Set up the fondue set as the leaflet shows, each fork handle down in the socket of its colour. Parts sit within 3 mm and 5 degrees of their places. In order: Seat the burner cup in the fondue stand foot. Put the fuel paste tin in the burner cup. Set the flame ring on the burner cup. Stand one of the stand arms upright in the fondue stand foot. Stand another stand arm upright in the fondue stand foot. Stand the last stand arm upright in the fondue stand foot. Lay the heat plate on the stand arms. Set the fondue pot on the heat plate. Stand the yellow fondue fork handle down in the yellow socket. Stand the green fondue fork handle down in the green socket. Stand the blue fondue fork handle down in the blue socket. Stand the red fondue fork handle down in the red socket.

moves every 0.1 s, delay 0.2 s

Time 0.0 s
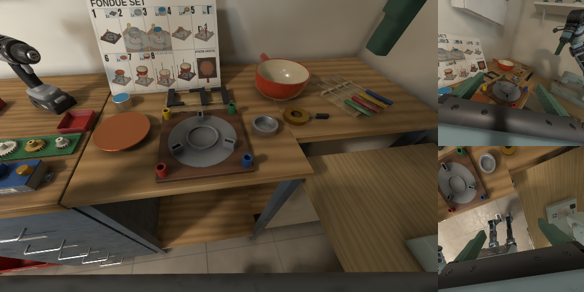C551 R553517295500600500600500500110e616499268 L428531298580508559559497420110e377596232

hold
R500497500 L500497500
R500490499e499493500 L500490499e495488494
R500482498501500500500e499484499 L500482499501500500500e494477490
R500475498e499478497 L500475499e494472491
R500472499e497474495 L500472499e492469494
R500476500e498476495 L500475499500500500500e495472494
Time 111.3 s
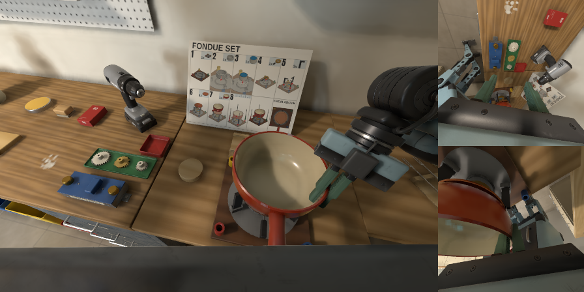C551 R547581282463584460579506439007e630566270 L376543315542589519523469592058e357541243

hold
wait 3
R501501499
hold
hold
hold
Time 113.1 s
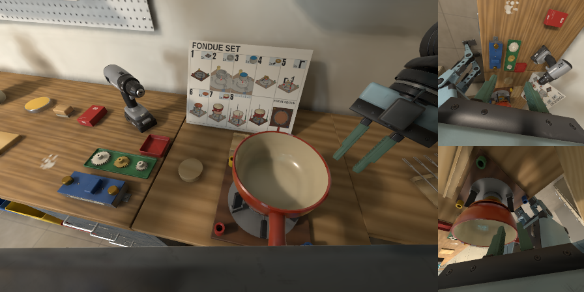C551 R561566296459586470565505424026e634555268 L376543315542589519523469592058e357541243

R529497524502518497500
R530498524501518497500
R530499523500518497500
R531500522500518497503
R533501520500518497500
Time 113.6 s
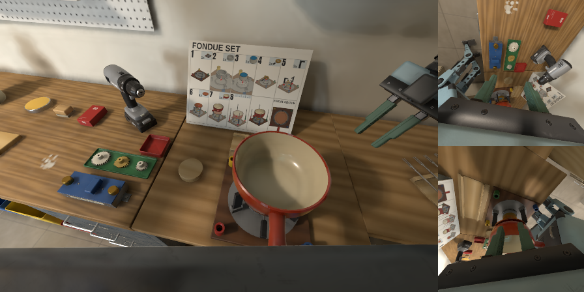C551 R577565310457589487536504407029e638552261 L376543315542589519523469592058e357541243

R533502519500517497500
R534504518499518497500
R535505517498518497500
R536506515498518497500
R537507513498518497500
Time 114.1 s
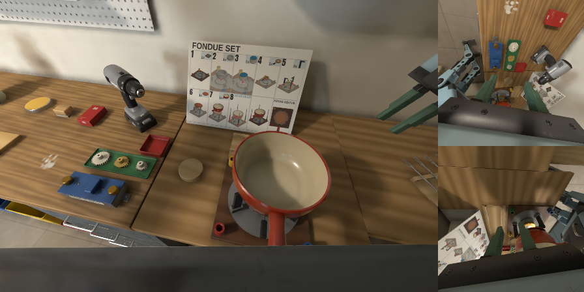C551 R595566321460591500502501400032e641550256 L376543315542589519523469592058e357541243

R537508511497517497500
R537509510497517497500
R538510508497517496500
R538511505496517496500
R538512503496517496500e502496495
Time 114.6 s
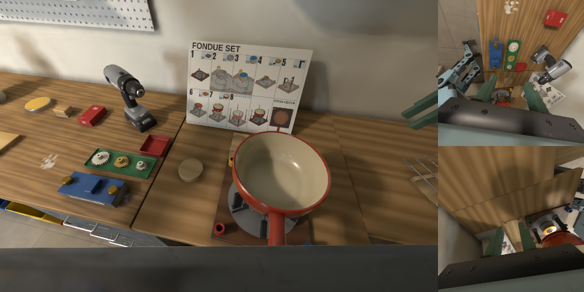C551 R616570328466594508469497405032e642549253 L376543315542589519523469592058e357541243

R538513502496517496500e502496495
R539513500495518496500
R538514497495517496500
R537514494495516496500
R537516492494516495500
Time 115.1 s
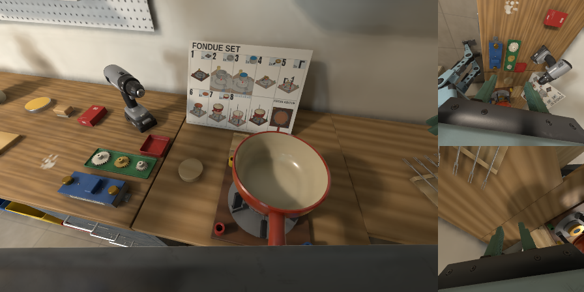C551 R638578329476597509439492421032e643548251 L376543315542589519523469592058e357541243

R537516490493517495500
R536517488493517495500
R535518485493516495500
R534518483493515494500
R533518480492514494500
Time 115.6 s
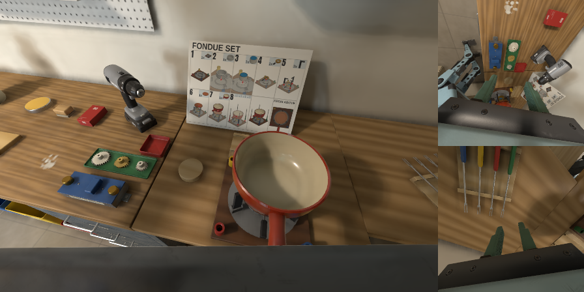C551 R658587323486599503417490445032e643549250 L376543315542589519523469592058e357541243

R531519478491514494500
R529520475490514493500
R528520473489512492500
R524519474489510492500
R519518476490508493500
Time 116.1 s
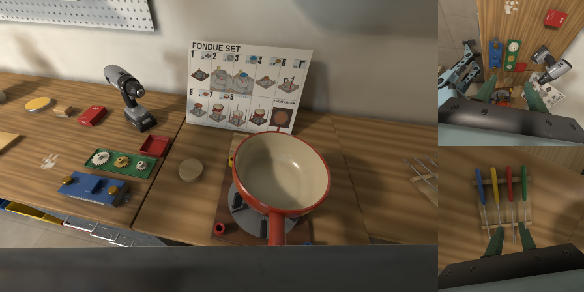C551 R676598311497599488404494472032e644550248 L376543315542589519523469592058e357541243

R514514481492506494500
R509509487495504496500
R504504493
R501501498499500500500
hold
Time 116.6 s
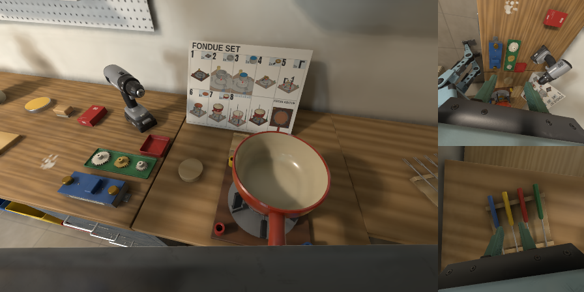C551 R684605300505596473401500484032e644551247 L376543315542589519523469592058e357541243

hold
hold
hold
R501509497
R501519494499500499500
R501523493
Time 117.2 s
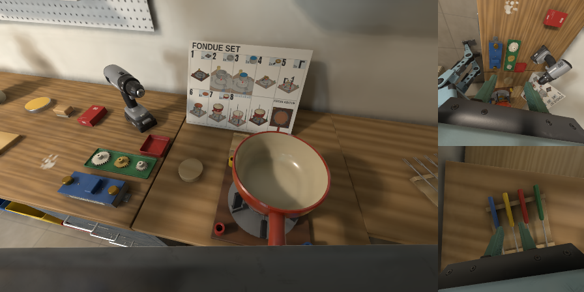C551 R684605300505596473401500484032e644551248 L376543315542589519523469592058e357541243

R502522494
R502519494
R501517494
R501515495
R501513497
